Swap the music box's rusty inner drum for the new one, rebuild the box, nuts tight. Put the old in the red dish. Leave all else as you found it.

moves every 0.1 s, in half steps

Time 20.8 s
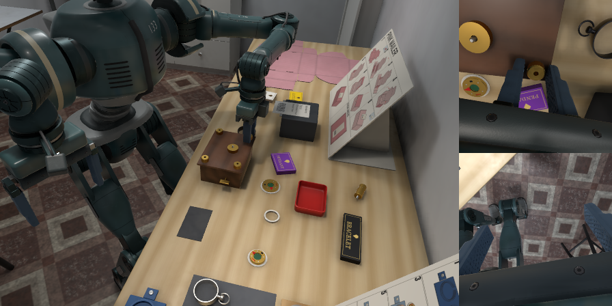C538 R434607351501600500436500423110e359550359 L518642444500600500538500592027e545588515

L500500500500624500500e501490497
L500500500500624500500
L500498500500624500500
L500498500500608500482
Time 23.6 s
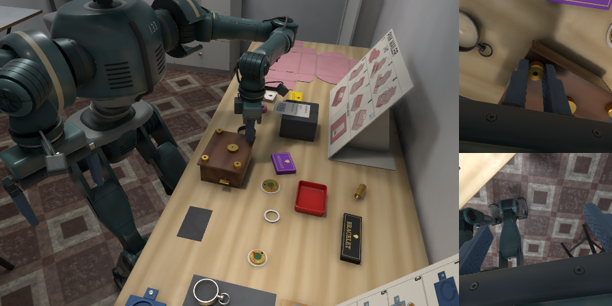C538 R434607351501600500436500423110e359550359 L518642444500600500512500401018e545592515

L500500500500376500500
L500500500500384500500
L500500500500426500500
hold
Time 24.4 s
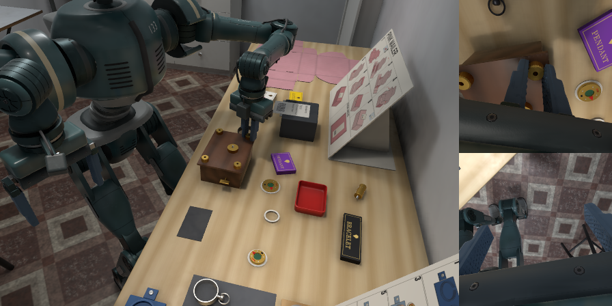C538 R434607351501600500436500423110e359550359 L518642445500600500576500435020e545593515

L500500500500594500500
L500500500500618500500
L500500500500622500500
L500500500500624500500e501488497
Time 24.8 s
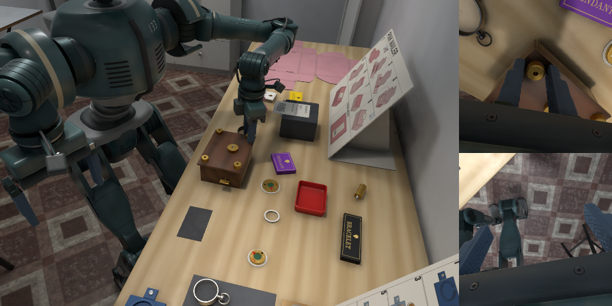C538 R434607351501600500436500423110e359549359 L518642445500600500523500403027e545592515

L500500500500624500500
L500500500500624500500
L500500500500624500500
L500500500500624500500
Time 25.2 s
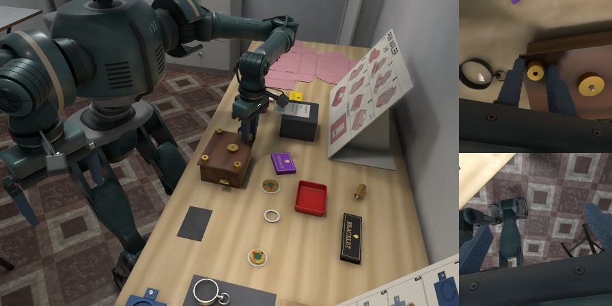C538 R434607351501600500436500423110e359550359 L518642444500600500430500428027e545591515

L500500500500624500500
L500500500500624500500e500494500
L500500500500624500500
L500500500500624500500
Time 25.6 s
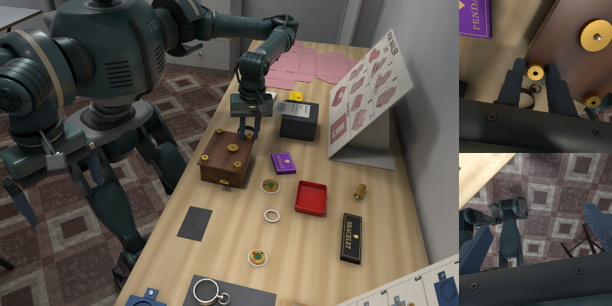C538 R434607351501600500436500423110e359549359 L518642445500600500400500509027e545590515

L500500500500622500500
L500500500498622501500e500490500
L500500500498624501500
L500500500500624500500
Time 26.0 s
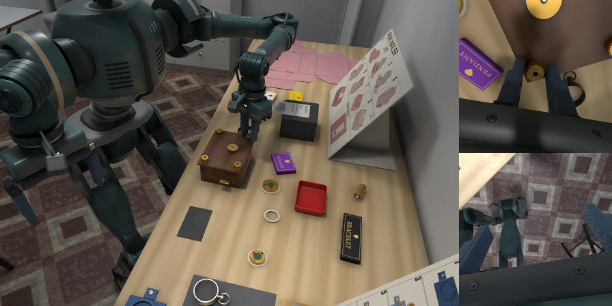C538 R434607351501600500436500423110e359550359 L518642445500600500444500583027e545588515

L500500500500624500500
L500500500500624500500
L500500500500624500500
L500500500500624500500e499492498
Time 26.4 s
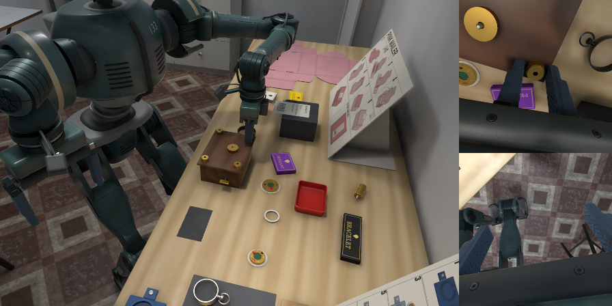C538 R434607351501600500436500423110e359550359 L518642444500600500518500598027e545589515

L500500500500622500500
L500500500500622500500
L500502500500624500500
L500500500500624500500
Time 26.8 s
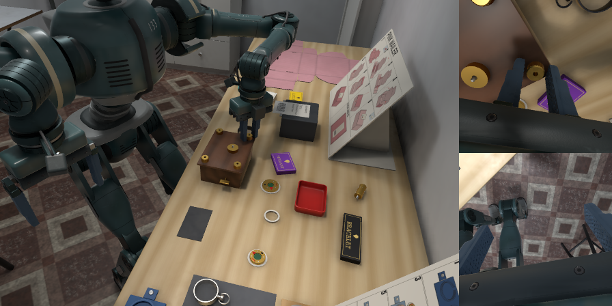C538 R434607351501600500436500423110e359549359 L518642445500600500592500539027e545588515

L500500500500608500482
L500500500500526500500e501492497
L500500500500436500500
L500500500500386500500
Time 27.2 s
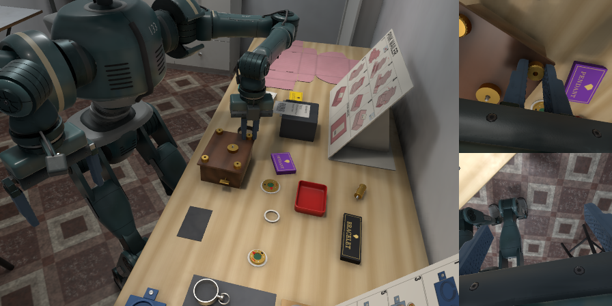C538 R434607351500600500436500423110e359551360 L518642445500600500599500517019e546587515

L500500500500374500500
L500500500500376500500
L500500500500376500500
L500500500500376500500
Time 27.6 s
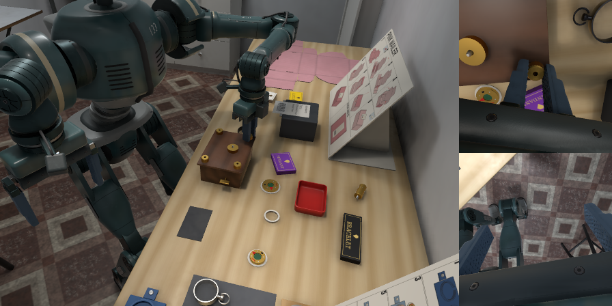C538 R434607351501600500436500423110e359550360 L518642445500600500549500587019e546588515

L500500500500376500500
L500500500500376500500e499496496
L500500500500376500500
L500500500500376500500
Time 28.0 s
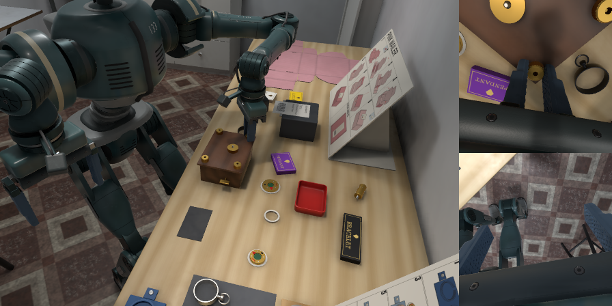C538 R434607351501600500436500423110e359550359 L518642444500600500463500593019e545588515

L500500500501376502500
L500500500501378502500
L500500500500376500500
L500500500502376499500
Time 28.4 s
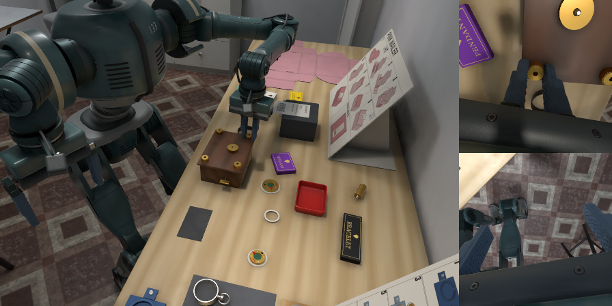C538 R434607351501600500436500423110e359550359 L518642444500600500405500530019e545590515

L500500500502376499500
L500500500500376500500e500498500
L500500500500376500500
L500500500500376500500
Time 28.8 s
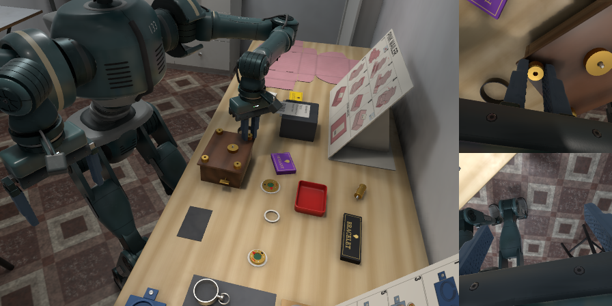C538 R434607351501600500436500423110e359550359 L518642444500600500416500445018e545590515

L500500500500376500500
L500500500500376500500
L500500500500378500500
L500500500500378500500e500500500
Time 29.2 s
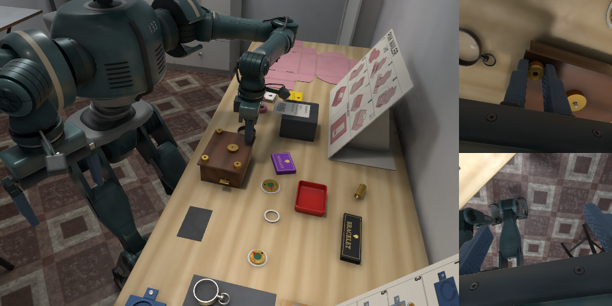C538 R434607351501600500436500423110e359550359 L518642444500600500489500401018e545592515

L500500500500376500500
L500500500500376500500
L500500500500384500500
L500500500500426500500
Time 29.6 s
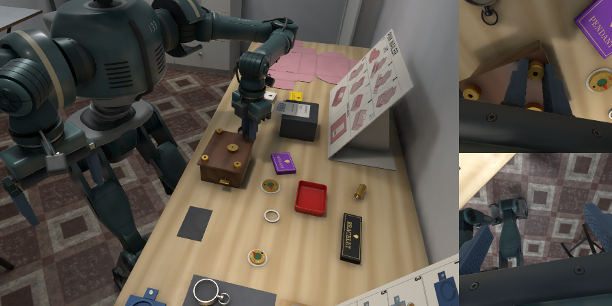C538 R434607351501600500436500423110e359550359 L518642445500600500569500427018e545592515

L500500500500470500500
hold
hold
L500500500500550500510
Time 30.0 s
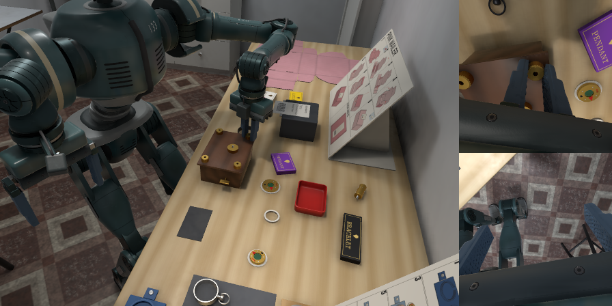C538 R434607351501600500436500423110e359550359 L518642445500600500578500437018e545593515

L500500500500598500509e501488497
L500500500500622500500
L500498500500624500500
L500498500500624500500
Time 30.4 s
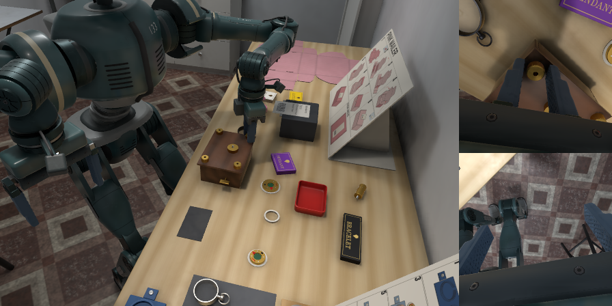C538 R434607351501600500436500423110e359550359 L518642445500600500511500401027e545591515

L500500500500624500500
L499500498500622500500
L499500498500624500500e501494502
L500500500500624500500
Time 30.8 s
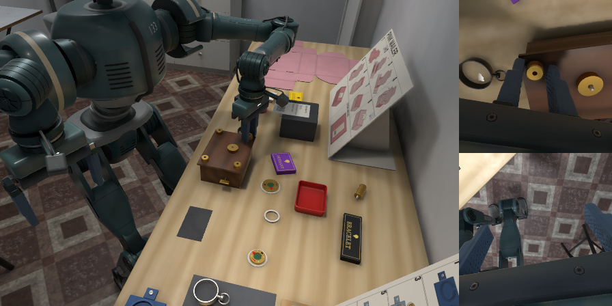C538 R434607351501600500436500423110e359550359 L518641444500600500430500428027e545591515

L501502502500624500500
L501502502500622500500
L500500500500624500500e503488501
L500500500500624500500
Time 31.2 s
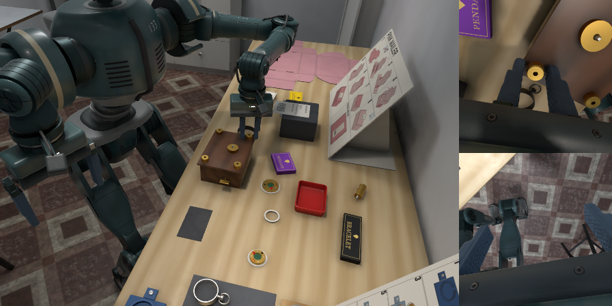C538 R434607351501600500436500423110e359550359 L518642445500600500400500509027e545589515

L500498500500624500500
L500498500500624500500
L500500500500624500500
L500500500500622500500
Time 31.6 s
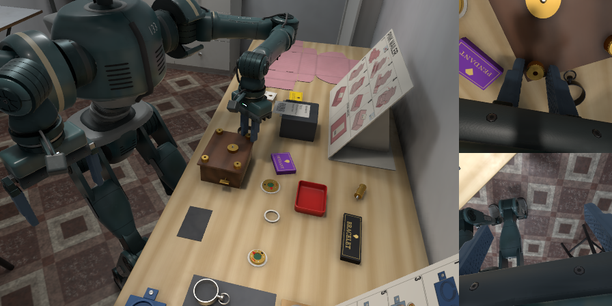C538 R434607351501600500436500423110e359550360 L518642445501600500444500583027e545589515

L500500500500622500500e499490498
L500500500500624500500
L500500500500624500500
L500502500500624500500
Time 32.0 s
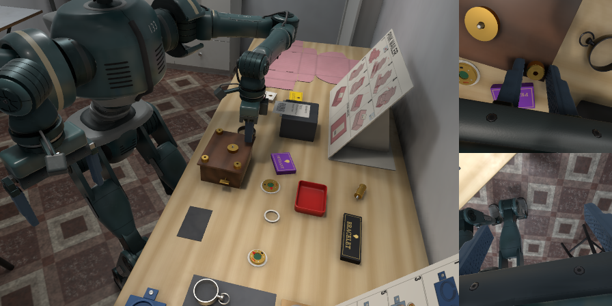C538 R434607351501600500436500423110e359550359 L518642445500600500528500596027e545588515

L500500500500624500500
L500500500500624500500
L500500500500624500500e500492500
L500500500500624500500
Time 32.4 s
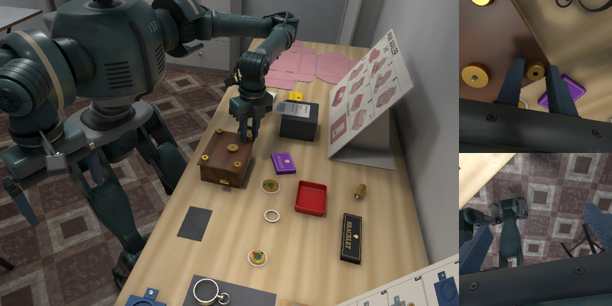C538 R434607351501600500436500423110e359549359 L518642445500600500592500538027e545587515

L500500500500606500482
L500500500500524500500
L500500500500436500500
L499500498500388500500
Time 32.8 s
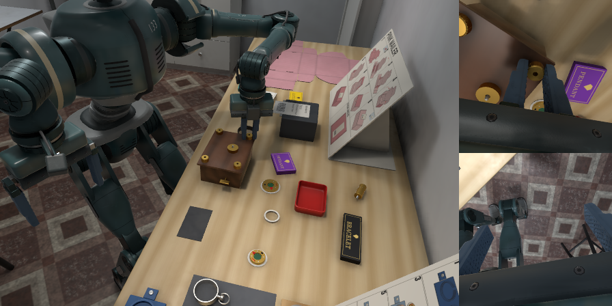C538 R434607351501600500436500423110e359549359 L518642445500600500598500518019e545587515

L499500498500376500500e501496496
L500500500500376500500
L500500500500376500500
L500500500500376500500
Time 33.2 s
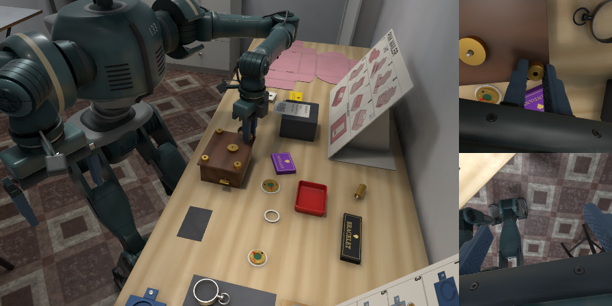C538 R434607351501600500436500423110e359550360 L518642445500600500549500587019e546587515

L500500500500376500500
L500500500500376500500
L500500500501376502500
L500500500501376502500
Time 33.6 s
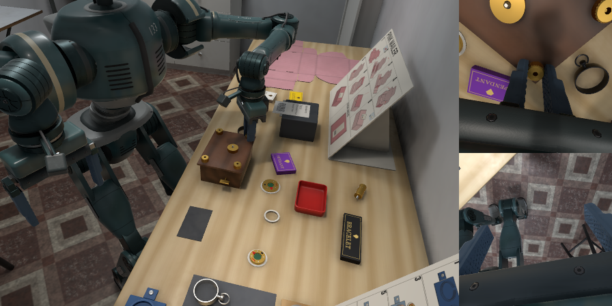C538 R434607351501600500436500423110e359550360 L518642444500600500463500593019e546589515

L500500500500376500500
L500500500502376499500e500500500
L500500500500378500500
L500500500500378500500
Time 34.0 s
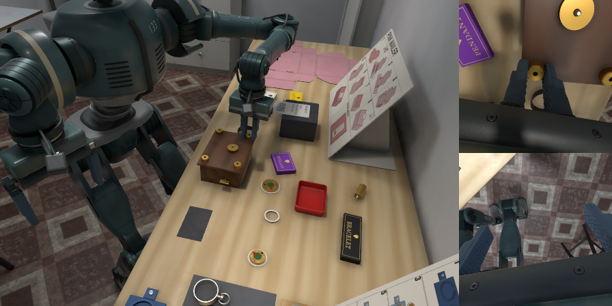C538 R434607351501600500436500423110e359549359 L518642444500600500409500540019e545589515

L500500500500376500500
L500500500500376500500e499502498
L500500500501376502500
L500500500501376502500
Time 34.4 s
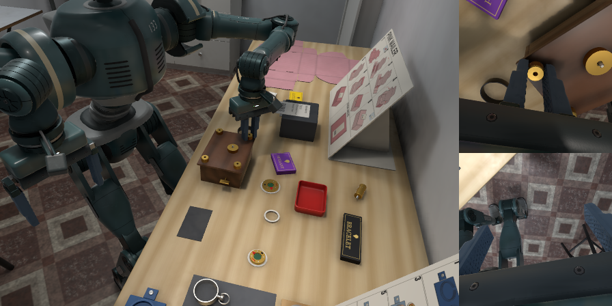C538 R434607351501600500436500423110e359549359 L518642444500600500416500445019e545590515

L500500500500376500500
L500500500500376500500e499502498
L500500500500376500500
L500500500500376500500
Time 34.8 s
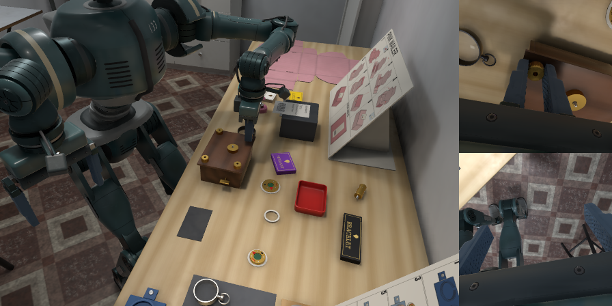C538 R434607351501600500436500423110e359549359 L518641444500600500490500401019e545591515

L500500500501376502500
L500500500501378502500e499502498
L500500500500386500500
L500500500500426500500
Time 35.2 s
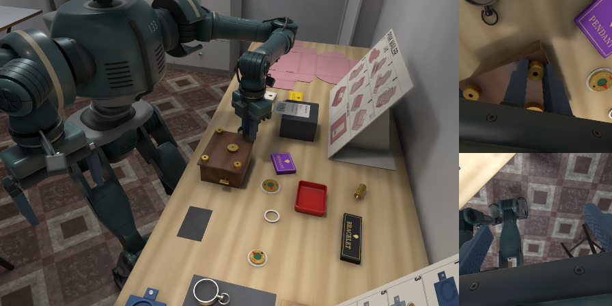C538 R434607351501600500436500423110e359550359 L518641445500600500569500427019e545592515

L500500500500470500500
hold
hold
L500500500500548500510
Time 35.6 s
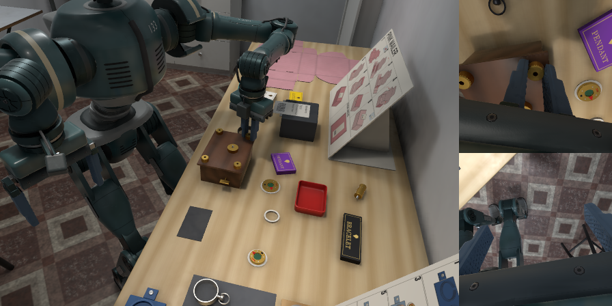C538 R434607351501600500436500423110e359550359 L518641445500600500578500437019e545592515

L500500500500596500508
L500500500500618500500e501488496
L499500498500618500500
L500500500500620500500
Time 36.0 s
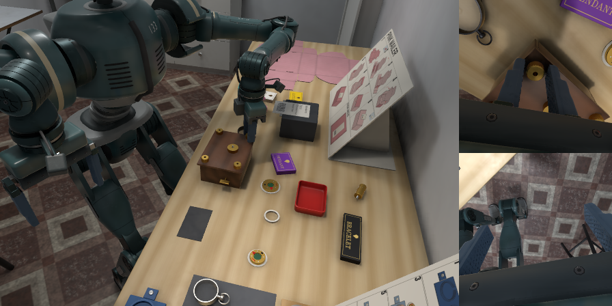C538 R434607351501600500436500423110e359550359 L518642444500600500514500401027e545591515

L500498500500620500500
L500500500500620500500
L500500500500620500500
L500500500500620500500e501494504
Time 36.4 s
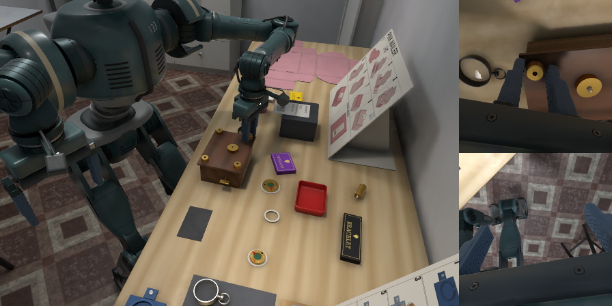C538 R434607351501600500436500423110e359550359 L518641444500600500434500425027e545591515

L500500500498620501500
L502500499498620501500
L500502500500620500500
L500500500500620500500e502488499
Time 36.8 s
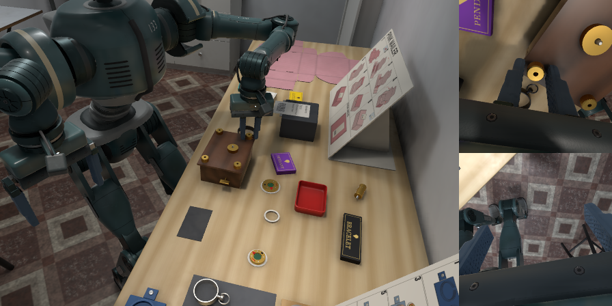C538 R434607351501600500436500423110e359549359 L518641444500600500400500490027e545590515

L500500500500620500500
L500498500498620501500
L500500500498620501500
L500500500500620500500
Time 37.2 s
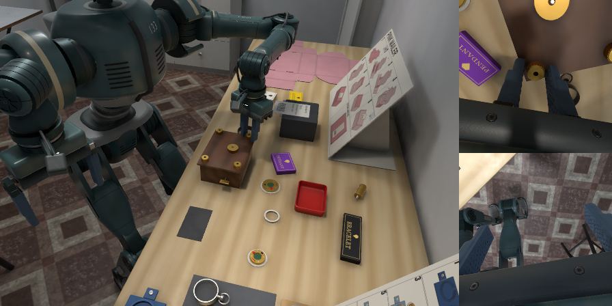C538 R434607351501600500436500423110e359550359 L518641444500600500428500569027e545589515

L500500500500620500500
L500500500500620500500
L500500500500620500500e501494502
L500500500500620500500
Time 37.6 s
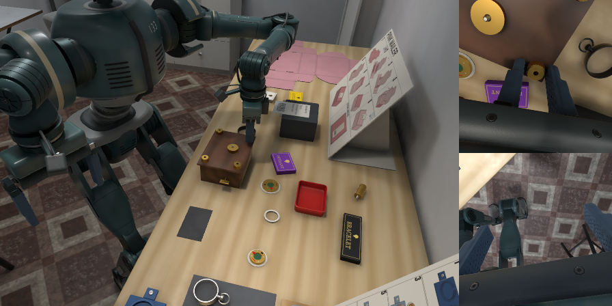C538 R434607351501600500436500423110e359549359 L518641444500600500516500599027e545588515

L500500500500620500500
L500502500500620500500
L500500500500604500482e502490499
L500500500500524500500
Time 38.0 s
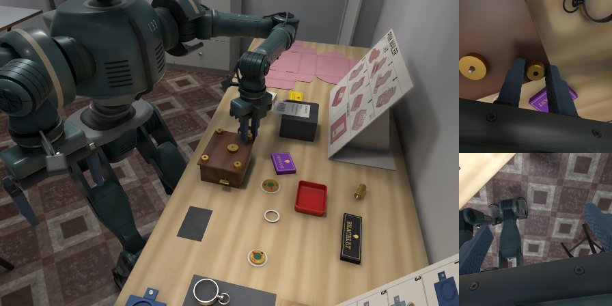C538 R434607351501600500436500423110e359549359 L518642444500600500583500555024e546587515

L500498500500438500500
L500498500500390500500
L500498500500380500500
L500498500500380500500
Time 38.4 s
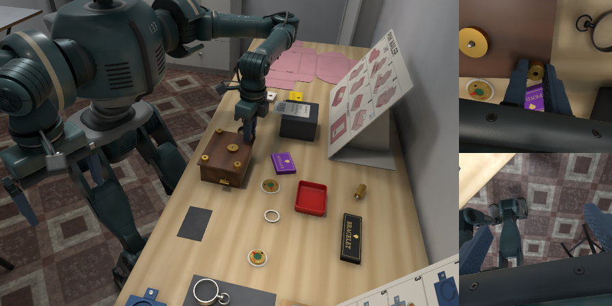C538 R434607351501600500436500423110e359550359 L518642444500600500537500593019e546588515

L500498500500380500500
L500498500500380500500
L500498500500380500500
L499498498500380500500e500500500
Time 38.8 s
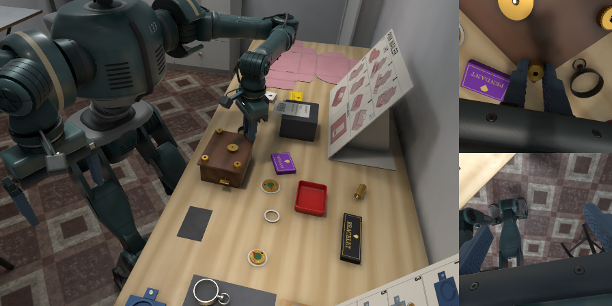C538 R434607351501600500436500423110e359550359 L518642445500600500454500589019e545589515

L499498498500380500500
L499498498500382500500
L500498500500382500500
L500498500500380500500e499500498
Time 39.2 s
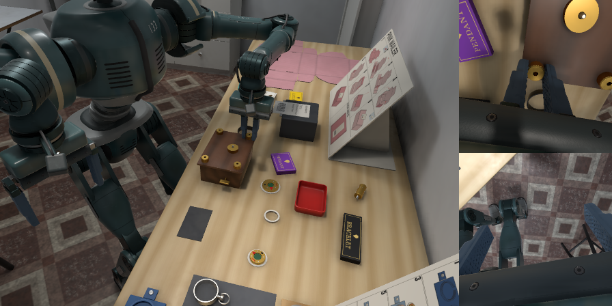C538 R434607351501600500436500423110e359550359 L518642444500600500403500524019e545590515

L500498500500380500500
L500498500500380500500
L500498500501380502500
L500498500501380502500e499502498
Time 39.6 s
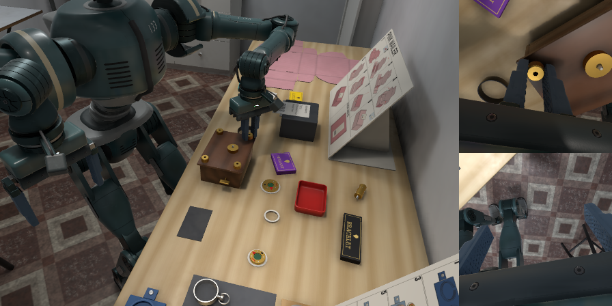C538 R434607351501600500436500423110e359550359 L518641444500600499419500442019e545590515

L500500500502380499500
L500500500502380499500
L500500500500380500500
L500500500500380500500e501500502
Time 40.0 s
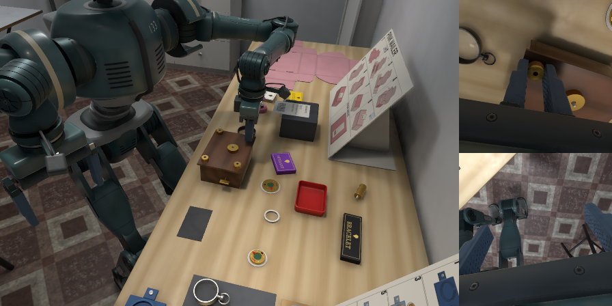C538 R434607351501600500436500423110e359550359 L518641444500600500491500400019e545591515

L500498500500380500500
L500498500500378500500
L500498500500386500500
L498498501500426500500
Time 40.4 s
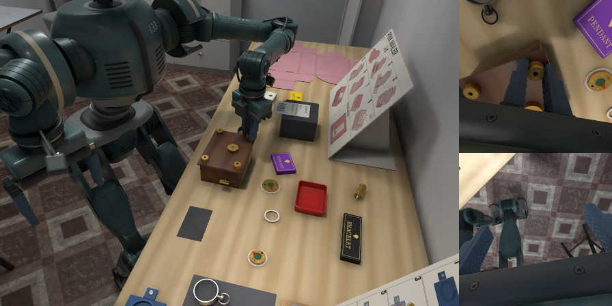C538 R434607351501600500436500423110e359550359 L518641444500600500569500428019e545592515

hold
L500500500
hold
L500498500
L500490500
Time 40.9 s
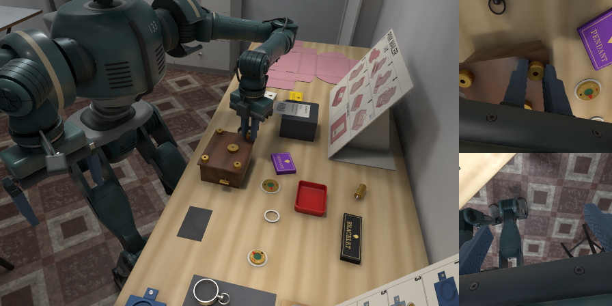C538 R434607351501600500436500423110e359550359 L518641444500600500578500437019e545592515

L501478502500504500500
L507466508500526500500
L516460518500554500500
L533470538500582500500
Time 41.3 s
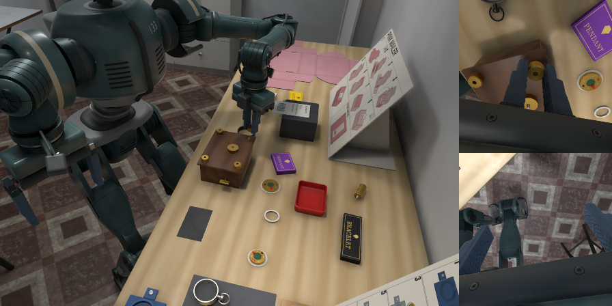C538 R434607351501600500436500423110e359550359 L519634446500600500564499423019e545589517

L547492554500600500500e488486573
L546522552500610500500e485494570
L536546541500612500500
L522572522500612500500
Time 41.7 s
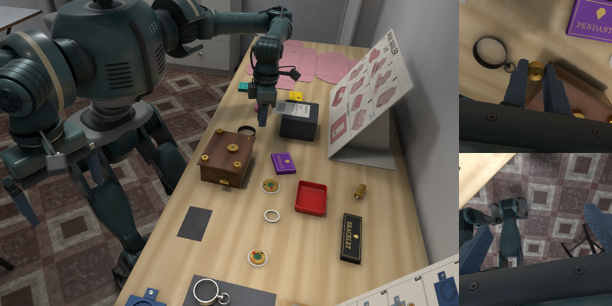C538 R434607351501600500436500423110e359550359 L528638456500600500495500400019e542588530

L509586510500608500500
L503582501499594498500
L499568498499574498500
L499552498500544500500
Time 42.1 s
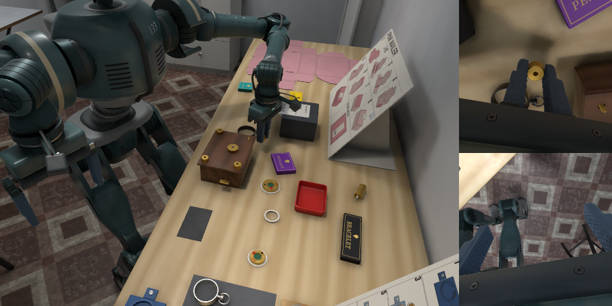C538 R434607351501600500436500423110e359550359 L529654457500600500434500425019e541594532

L500540500
L501522502
L500508500
hold
